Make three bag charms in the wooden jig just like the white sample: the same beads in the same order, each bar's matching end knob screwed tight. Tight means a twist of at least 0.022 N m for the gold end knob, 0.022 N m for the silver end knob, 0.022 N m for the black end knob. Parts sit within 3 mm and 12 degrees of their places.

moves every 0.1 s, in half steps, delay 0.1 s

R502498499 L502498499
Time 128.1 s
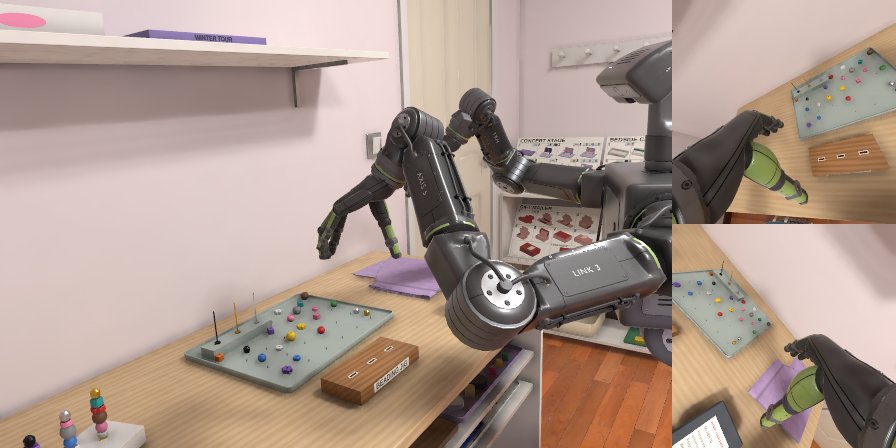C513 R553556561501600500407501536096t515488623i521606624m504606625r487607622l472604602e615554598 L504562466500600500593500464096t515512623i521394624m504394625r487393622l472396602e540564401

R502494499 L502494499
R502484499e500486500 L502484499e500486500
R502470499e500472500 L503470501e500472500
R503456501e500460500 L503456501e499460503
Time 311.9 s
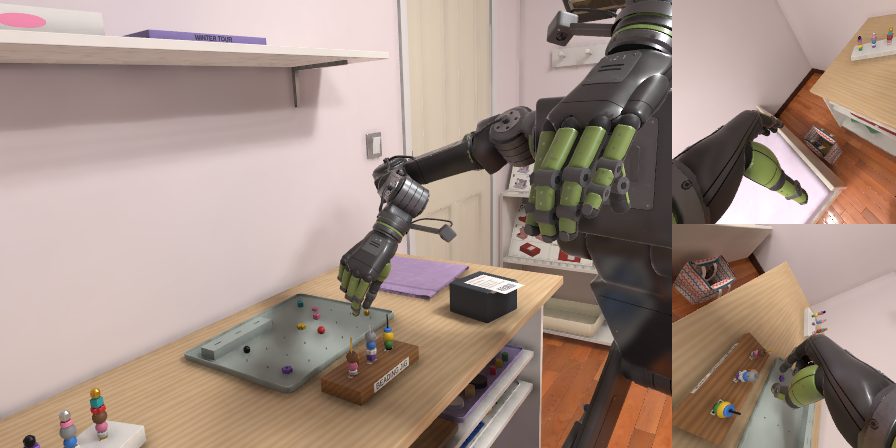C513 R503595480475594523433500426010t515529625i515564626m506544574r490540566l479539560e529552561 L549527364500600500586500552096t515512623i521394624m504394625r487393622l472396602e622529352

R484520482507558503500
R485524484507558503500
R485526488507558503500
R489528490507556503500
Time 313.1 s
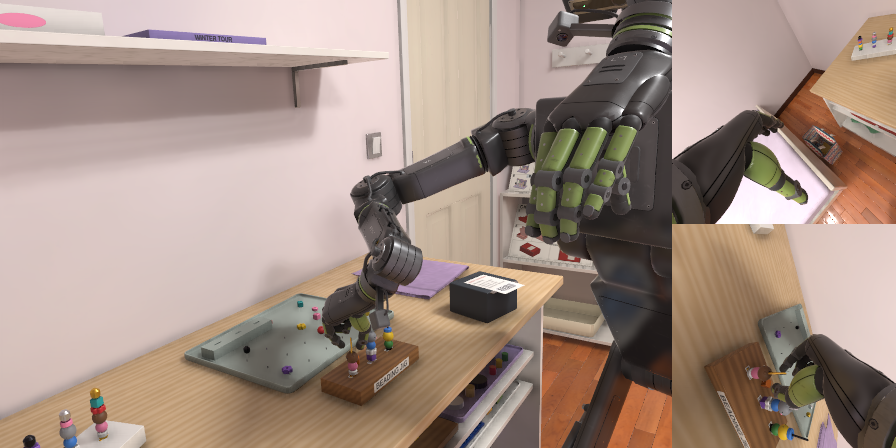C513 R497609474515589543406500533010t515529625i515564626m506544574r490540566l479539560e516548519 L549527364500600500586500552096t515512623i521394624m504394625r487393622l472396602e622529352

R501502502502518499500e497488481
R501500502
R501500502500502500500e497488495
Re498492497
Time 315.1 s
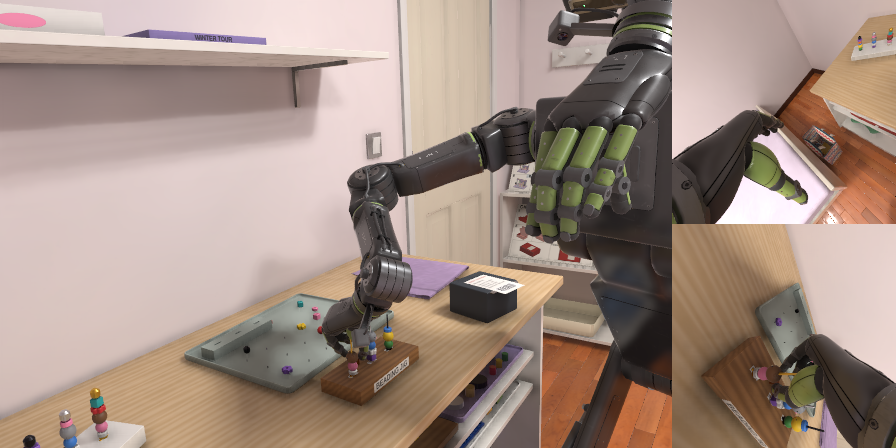C513 R498616477520589542410500544010t515529625i515564626m506544574r490540566l479539560e515545518 L549527364500600500586500552096t515512623i521394624m504394625r487393622l472396602e622529352

R503508505e498494497
R502502503
hold
hold
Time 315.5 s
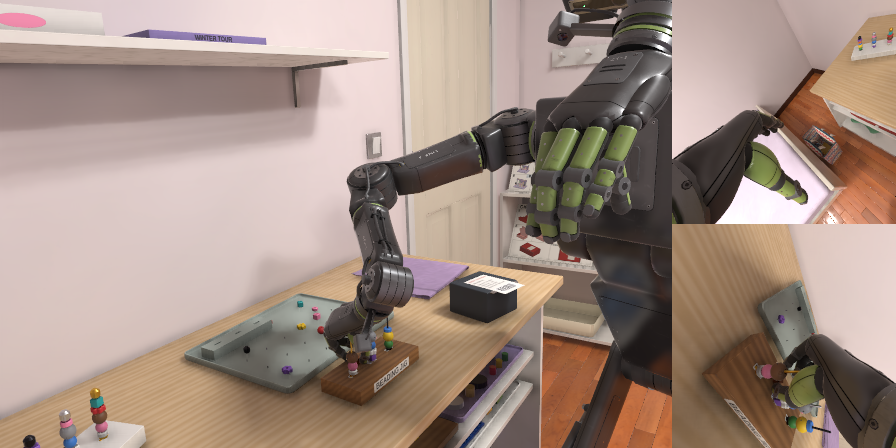C513 R498618478520589542410500544010t515529625i515564626m506544574r490540566l479539560e514544518 L549527364500600500586500552096t515512623i521394624m504394625r487393622l472396602e622529352

Rt500503500i500497500
Rt500506500i501494500
Rt500501500i501494500
Ri501494500
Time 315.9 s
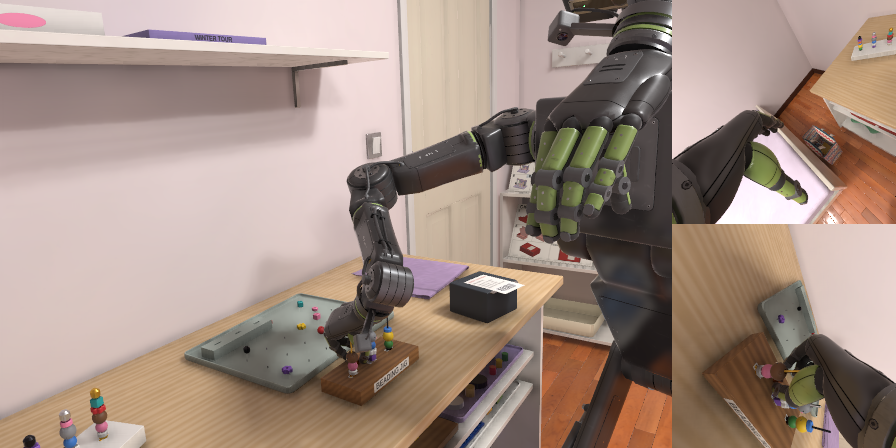C513 R498618478520589541410500544005t515533625i516561626m506544574r490540566l479539560e514544518 L549527364500600500586500552096t515512623i521394624m504394625r487393622l472396602e622529352

Rt500503499i500497499
Rt501508498i501494498m500500498r500500499l500500499
Rt501510498i501493497m501500497r500500497l500500497
Rt500506498i501495498
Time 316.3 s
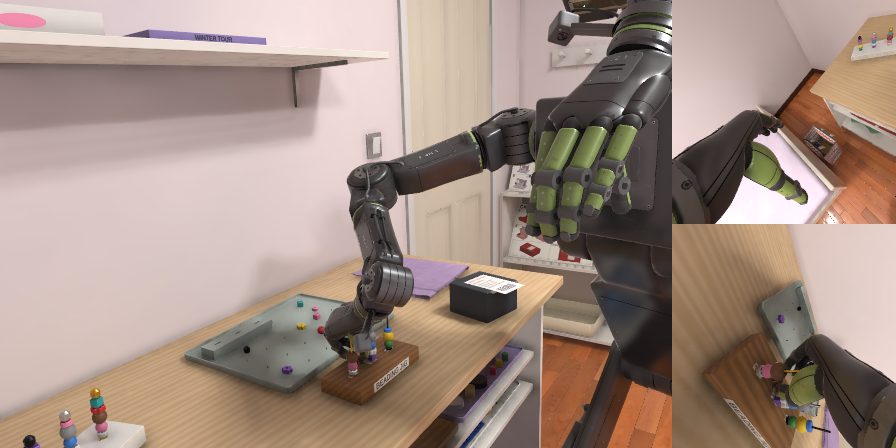C513 R498618478520589542410500544003t515533624i516558626m506544573r490540565l479539559e514544518 L549527364500600500586500552096t515512623i521394624m504394625r487393622l472396602e622529352

Rt500504499m500500497r500500497l501500497
Rm500500497r500500497l500501498
Ri500496499m500500497
Rt500505499r499501499l500501499
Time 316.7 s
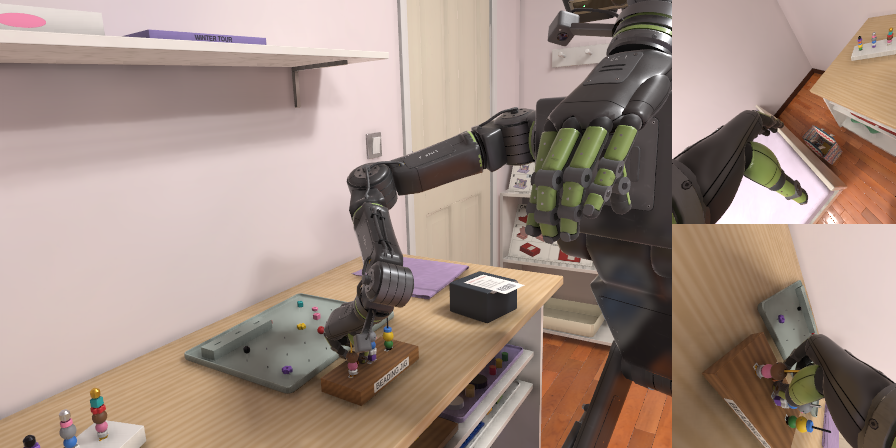C513 R498618478520589542410500544003t515533624i516558625m506544569r490540561l479540556e514544518 L549527364500600500586500552096t515512623i521394624m504394625r487393622l472396602e622529352

hold
hold
hold
R500494500
R498488497e497484495
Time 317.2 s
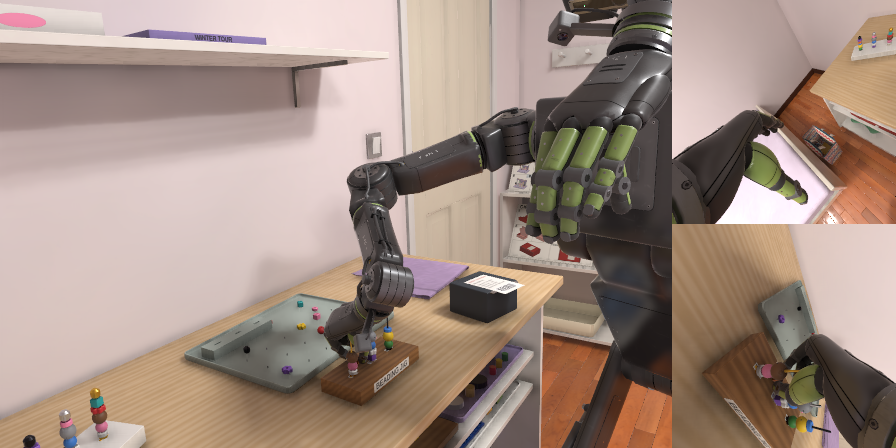C513 R498618478520589542410500544003t515533624i516559625m507544568r490541561l479540555e514544518 L549527364500600500586500552096t515512623i521394624m504394625r487393622l472396602e622529352

R497480492e495476484
R496474490e495476489
R495470489e495470484
R494466487e494464480
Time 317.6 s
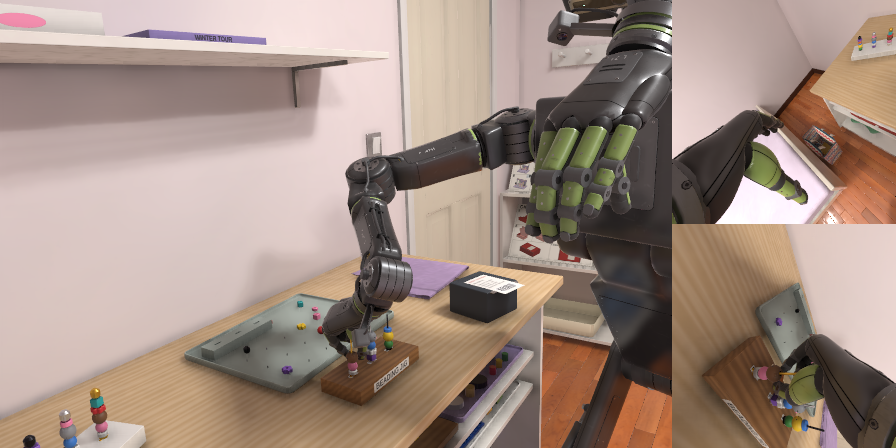C513 R497614476520589541410500544003t515533624i516559626m507544568r490541561l479540555e513538515 L549527364500600500586500552096t515512623i521394624m504394625r487393622l472396602e622529352

R493464485e495458477
R494464487e496458479
R494468487499500498500e498468482
R496476490e499478484
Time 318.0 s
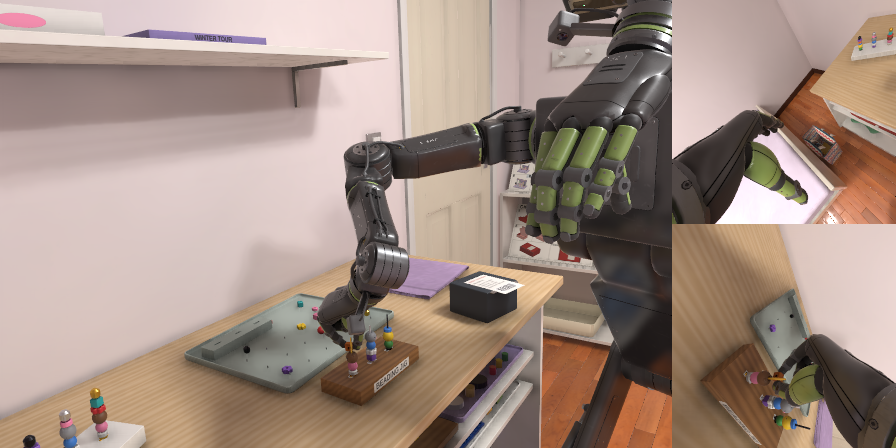C513 R496607473520589541410500544003t515533624i516559626m507544568r490541561l479540555e513530511 L549527364500600500586500552096t515512623i521394624m504394625r487393622l472396602e622529352

R498486497
hold
hold
hold
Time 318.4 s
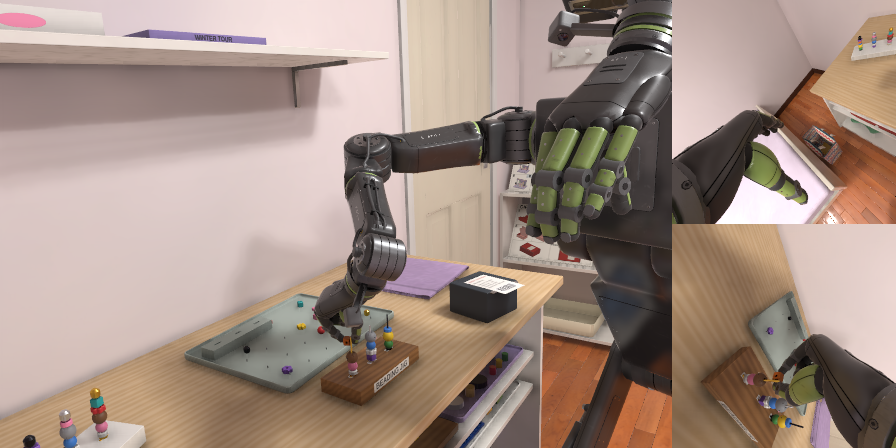C513 R495604472521589541410501544003t515533624i516559626m507544568r490541561l479540555e512528511 L549527364500600500586500552096t515512623i521394624m504394625r487393622l472396602e622529352

R501492502
R501486502
R501476502e500476496
R501470502e497466492
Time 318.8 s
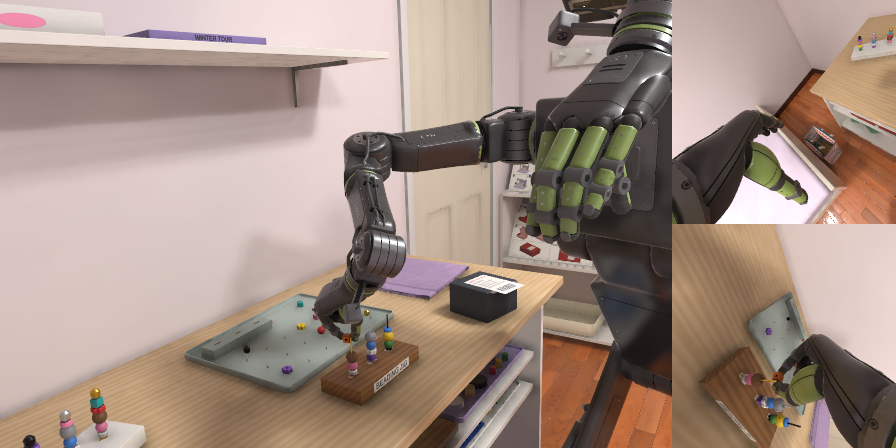C513 R495602472521589541410501544003t515533624i516559626m507544568r490541561l479540555e512526511 L549527364500600500586500552096t515512623i521394624m504394625r487393622l472396602e622529352

R501468502e501468497
R502476503498500501500
R495480515492492505500
R487488527484484508500
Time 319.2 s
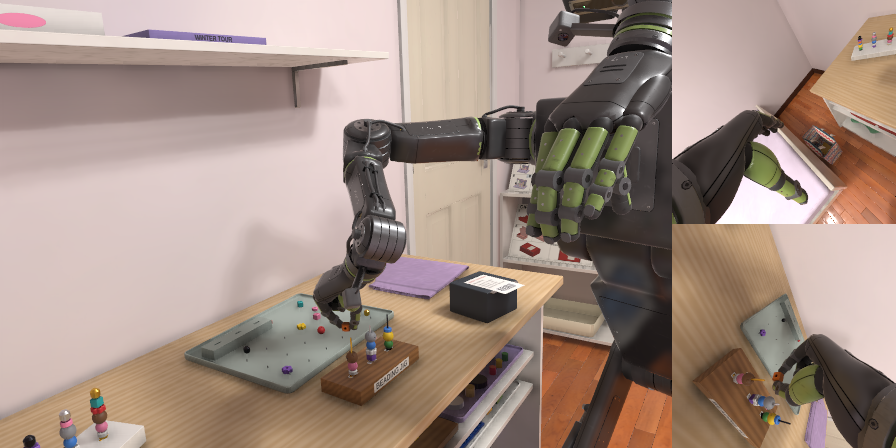C513 R495597473518590539409500542003t515533624i516559626m507544568r490541561l479540555e512520513 L549527364500600500586500552096t515512623i521394624m504394625r487393622l472396602e622529352

R484504541470476509500
R481514548460468511500
R478522552455464512500
R478526552454464510500
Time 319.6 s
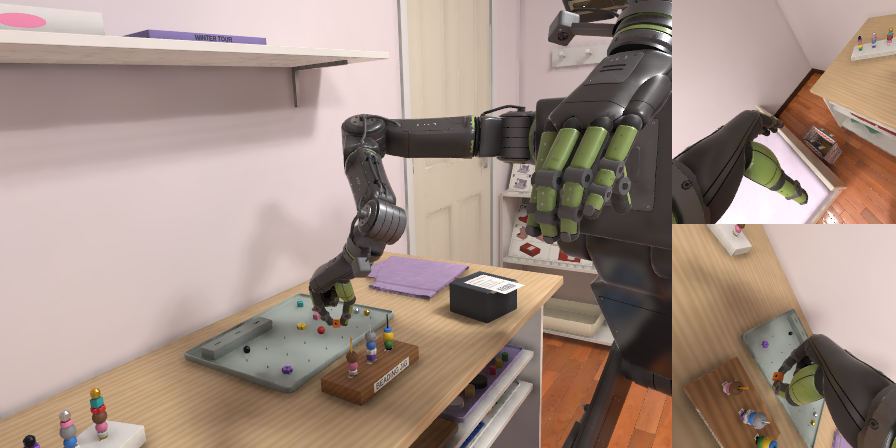C513 R490600481505598517402501521003t515533624i516559626m507544568r490541561l479540555e514520538 L549527364500600500586500552096t515512623i521394624m504394625r487393622l472396602e622529352

R477530550452464507500t500505499i501495499r500500499
R475534549453462504500t500506498i501494498m500500499l500500499
R473534550453462501500t500507498i501493498m500500498r500501498
R474536552453464497500t500508498i501492497l500500498
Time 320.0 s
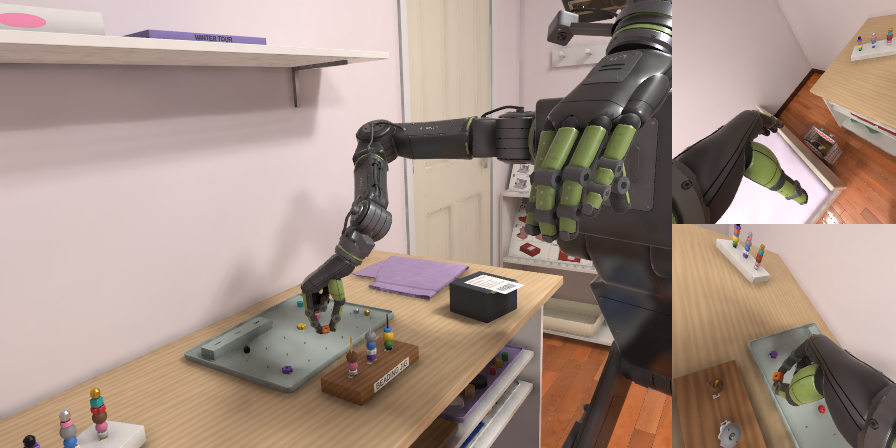C513 R484607490503599483400502493003t515534624i516558625m507544567r490541560l478540554e526525567 L549527365500600500586500552096t515512623i521394624m504394625r487393622l472396602e622529352

R476536548455466493500m500500498r500501498l500501498
R479538544457466492500m500500498e521496525
R483526530467474493500i501493498
R486510516479486497500
